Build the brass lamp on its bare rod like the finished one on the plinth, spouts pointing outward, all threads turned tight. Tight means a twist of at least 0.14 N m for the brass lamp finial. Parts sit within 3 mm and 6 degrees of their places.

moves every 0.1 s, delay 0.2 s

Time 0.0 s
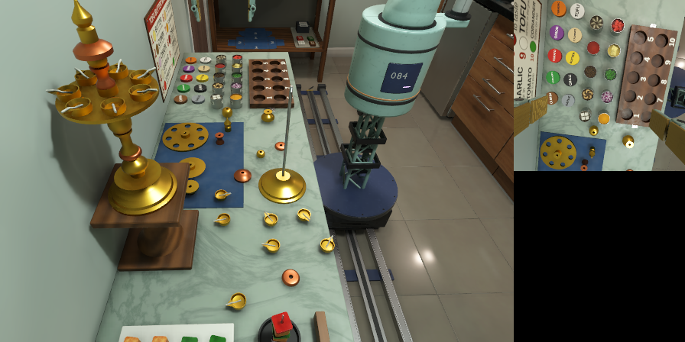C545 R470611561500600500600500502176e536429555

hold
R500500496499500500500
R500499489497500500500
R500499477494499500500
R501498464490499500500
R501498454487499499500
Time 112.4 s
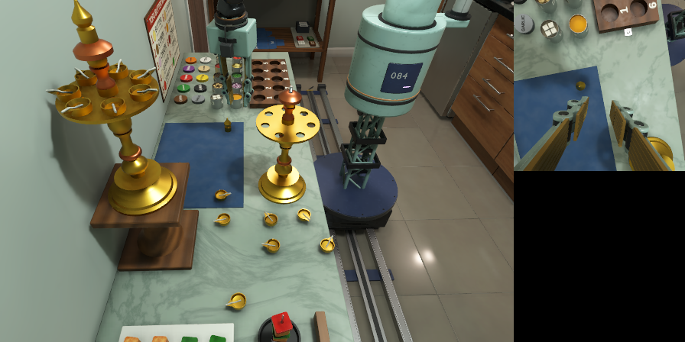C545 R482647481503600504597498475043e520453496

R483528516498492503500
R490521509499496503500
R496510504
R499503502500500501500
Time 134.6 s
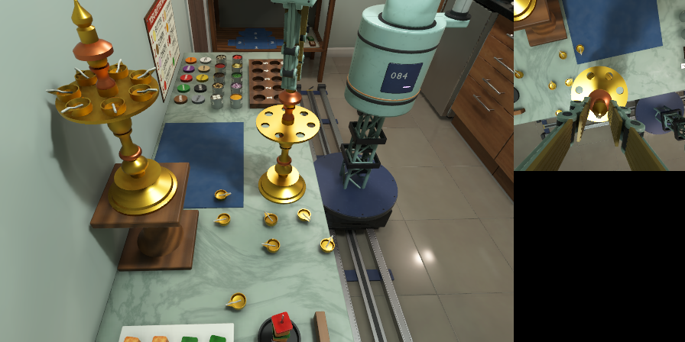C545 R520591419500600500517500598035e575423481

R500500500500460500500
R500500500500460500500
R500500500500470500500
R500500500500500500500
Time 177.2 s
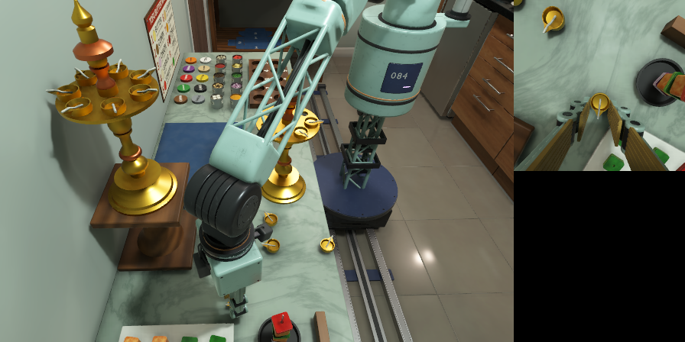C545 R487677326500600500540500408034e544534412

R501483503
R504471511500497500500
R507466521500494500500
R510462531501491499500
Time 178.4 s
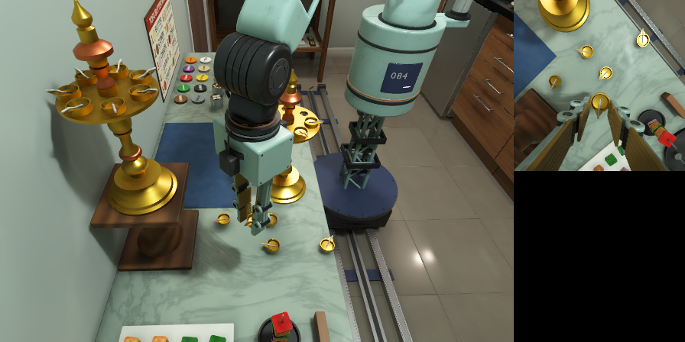C545 R498638360498600498568499427034e552475433

R512464539503489498500
R513464539502489498500
R513465540502489499500
R513469541503489499500
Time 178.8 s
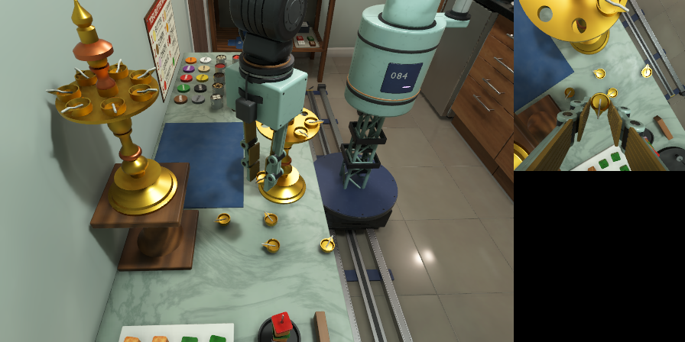C545 R504622377499600497579499439034e557456447

R513476542503489499500
R513487541503490498500
R512497538502491498500
R508505526502494499500
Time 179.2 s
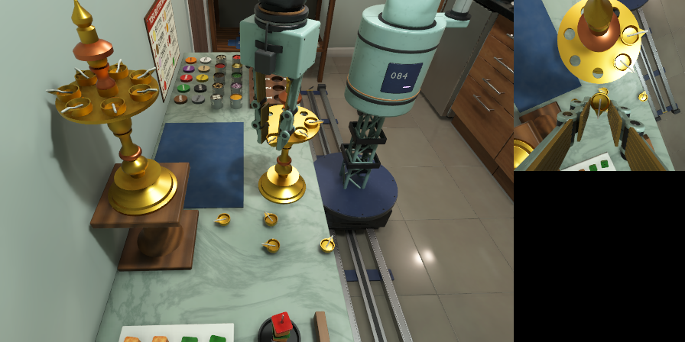C545 R510612395499600498588500453034e562441459

R505508515502497499500
R501506505
hold
R500500500
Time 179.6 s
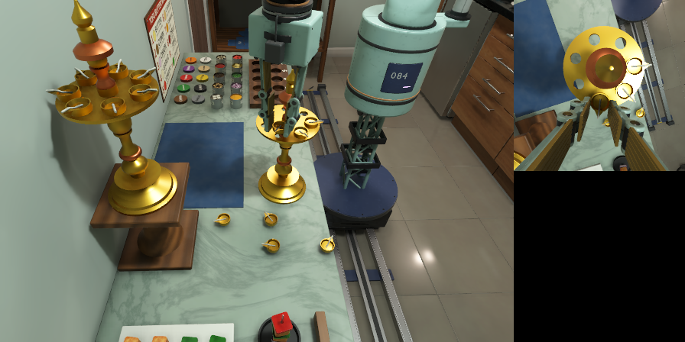C545 R513614403500600499591500458034e562439462

hold
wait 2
R500502500
R500505500500501500500
R500506500
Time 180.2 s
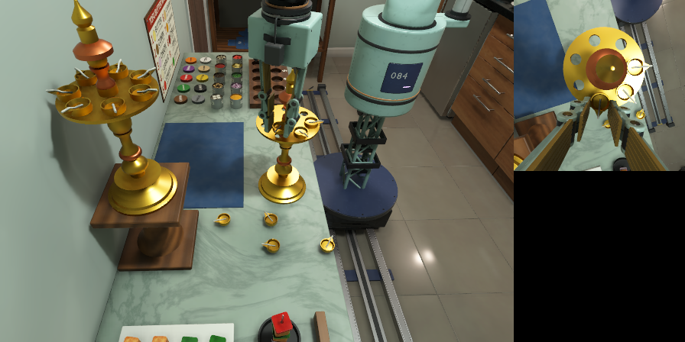C545 R513614403500600500591500458034e562440462

R500506500
R500506500
R500506500
hold
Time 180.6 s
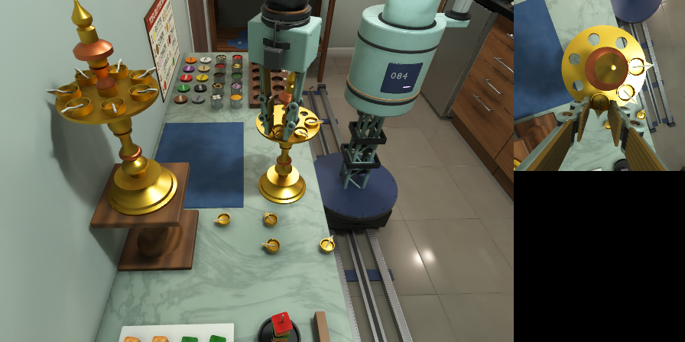C545 R512617403500600500590500457034e561441461

hold
hold
R500500500500500500510
R500500500500500500508
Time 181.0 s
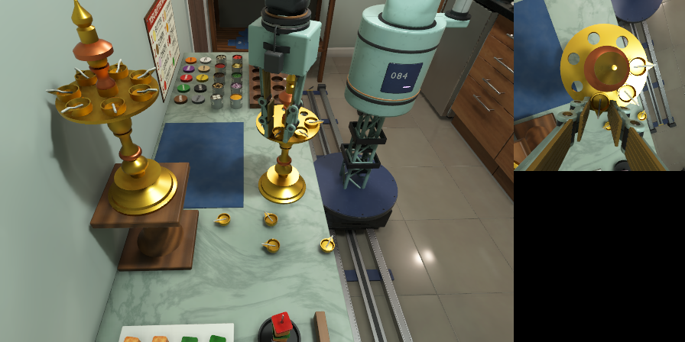C545 R513618403500600500590500457034e561442460

hold
hold
R499499499
R498494496
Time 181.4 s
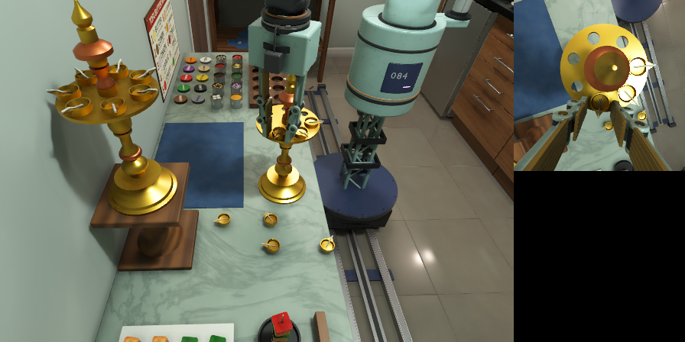C545 R513618403500600500590500457043e561442460

R496489492
R494487486
R492490479
R495499476500501500500
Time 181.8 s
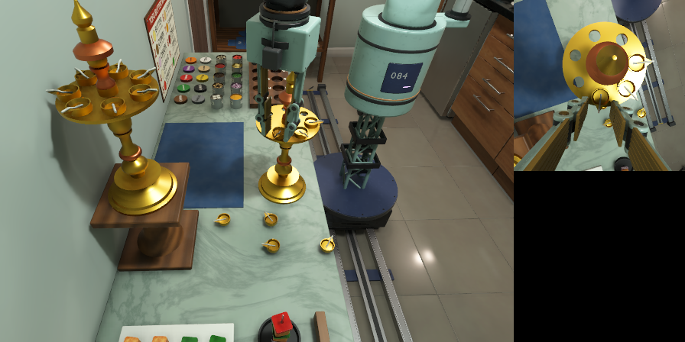C545 R511615401500600499590500457043e561441461

R500507475500501500513
R509518475500502501500
R517527474
R525534476499503500500
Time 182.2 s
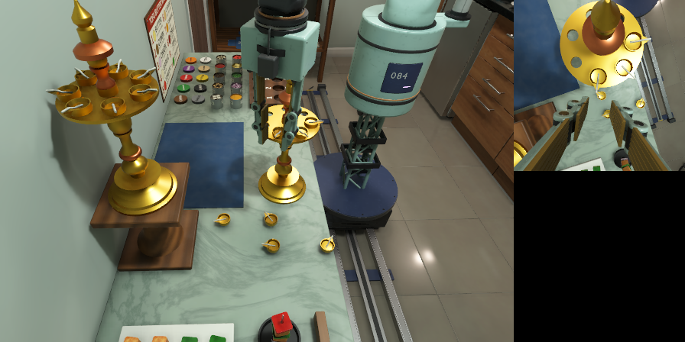C545 R511616389500600501590500456052e561447453

R528537478499503500500
R530537481499503500500
R532537482498503500500
R531538484498504500500
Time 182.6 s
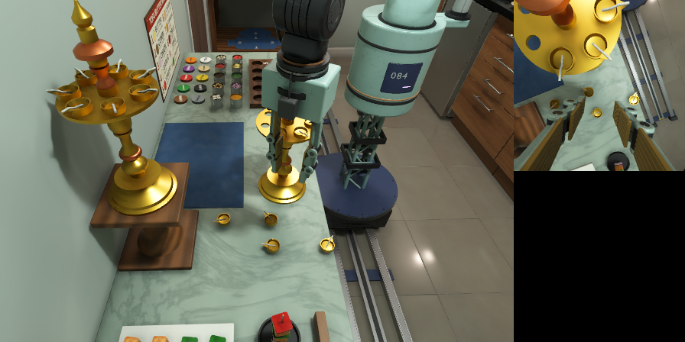C545 R522632379500600501588500452056e564456441

R531538484499504500500
R531538483499503500500
R531538483499503500500
R528536484499503500500
